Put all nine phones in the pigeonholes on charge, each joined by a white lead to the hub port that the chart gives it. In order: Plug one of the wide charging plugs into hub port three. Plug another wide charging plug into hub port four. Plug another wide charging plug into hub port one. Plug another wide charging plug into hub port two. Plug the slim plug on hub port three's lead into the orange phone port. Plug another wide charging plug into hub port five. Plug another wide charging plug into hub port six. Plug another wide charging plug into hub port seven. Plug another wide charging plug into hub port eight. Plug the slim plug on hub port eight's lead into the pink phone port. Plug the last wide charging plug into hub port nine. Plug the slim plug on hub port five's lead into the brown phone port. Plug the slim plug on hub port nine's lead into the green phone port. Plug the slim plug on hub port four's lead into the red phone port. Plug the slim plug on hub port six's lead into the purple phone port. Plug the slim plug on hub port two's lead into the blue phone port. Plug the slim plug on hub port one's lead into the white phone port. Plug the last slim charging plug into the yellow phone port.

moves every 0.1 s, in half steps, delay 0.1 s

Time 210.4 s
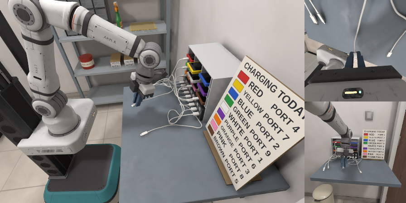C541 R478611379468595496565519426011e412523389

R552462483492402496500
R552460486495402494500
R553460487495402494500
R553460487496402495500
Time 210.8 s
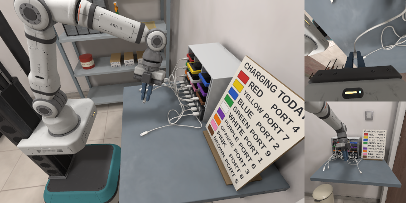C541 R489603376482595473598514485011e410522391

R554464489498402494500
R558468491500402493500
R562472493500402490500
R569480495500402490500
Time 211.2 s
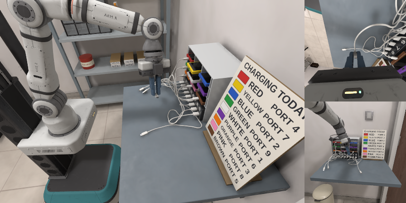C541 R501596374507595468586510551011e406521391

R572486496503402490500
R574490499504402492500
R574490499507404492500
R576494500505412494500
